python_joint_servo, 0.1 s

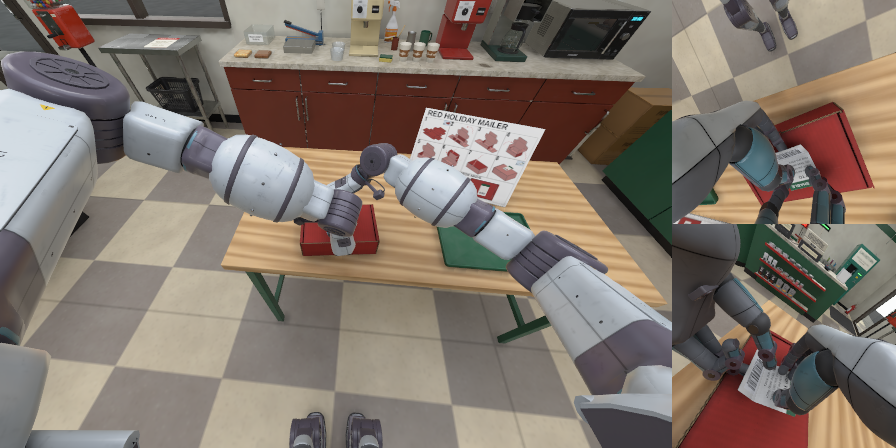R joints 62 31 -59 92 79 -68 -41, 650 0 101, 1 0 -100, 5 100 0, 27, tips 22 34 153, 30 82 155, 6 82 155. L joints 104 24 -122 117 50 -60 -59, 588 -5 112, 84 5 -54, 51 25 82, 12, tips 21 -36 153, 23 -81 153, 9 -54 93. Torso joints 543. Base. Head 0 52. Camera 134 1 715, 62 0 -79, 0 -100 0
right.servo_j([1.078, 0.544, -1.035, 1.614, 1.377, -1.181, -0.717])
right.gripper.move(0.027)
right.move_thumb(0.022, 0.034, 0.153)
right.move_index(0.030, 0.082, 0.155)
right.move_middle(0.006, 0.082, 0.155)
left.servo_j([1.814, 0.418, -2.126, 2.044, 0.875, -1.052, -1.029])
left.gripper.move(0.012)
left.move_thumb(0.021, -0.036, 0.153)
left.move_index(0.023, -0.081, 0.153)
left.move_middle(0.009, -0.054, 0.093)
torso.move(0.543)
base.move(0.000, 0.000, 0.000)
head.move(0.001, 0.908)

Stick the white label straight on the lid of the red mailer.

right.servo_j([1.076, 0.542, -1.039, 1.604, 1.374, -1.181, -0.726])
right.gripper.move(0.035)
right.move_thumb(0.020, 0.031, 0.154)
right.move_index(0.030, 0.087, 0.156)
right.move_middle(0.006, 0.086, 0.156)
left.servo_j([1.813, 0.415, -2.125, 2.047, 0.865, -1.056, -1.021])
left.gripper.move(0.018)
left.move_thumb(0.021, -0.035, 0.153)
left.move_index(0.021, -0.095, 0.156)
left.move_middle(0.009, -0.055, 0.092)
torso.move(0.541)
